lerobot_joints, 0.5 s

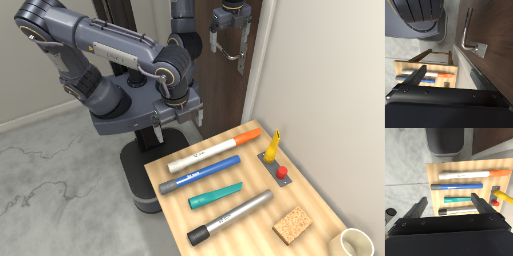R joints -32 35 8 79 -20 80 43, 445 14 250, 0 0 -100, -3 100 0, 110. L joints 14 -26 11 113 -15 91 -5, 227 298 312, 0 -1 -100, 0 100 -1, 110. Torso joints 502. Camera 869 -126 815, -57 24 -78, 43 90 -4
{"right_j1.pos": -31.6, "right_j2.pos": 34.8, "right_j3.pos": 7.5, "right_j4.pos": 79.0, "right_j5.pos": -20.0, "right_j6.pos": 79.9, "right_j7.pos": 42.6, "right_grip.pos": 100, "left_j1.pos": 14.1, "left_j2.pos": -26.2, "left_j3.pos": 10.5, "left_j4.pos": 113.1, "left_j5.pos": -15.1, "left_j6.pos": 91.1, "left_j7.pos": -4.8, "left_grip.pos": 100, "t1.pos": 501.8}

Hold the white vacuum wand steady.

{"right_j1.pos": -26.7, "right_j2.pos": 38.4, "right_j3.pos": 14.1, "right_j4.pos": 86.3, "right_j5.pos": -22.6, "right_j6.pos": 68.1, "right_j7.pos": 18.1, "right_grip.pos": 47, "left_j1.pos": 14.6, "left_j2.pos": -15.4, "left_j3.pos": 24.8, "left_j4.pos": 102.1, "left_j5.pos": -6.2, "left_j6.pos": 95.1, "left_j7.pos": 20.2, "left_grip.pos": 56, "t1.pos": 501.8}
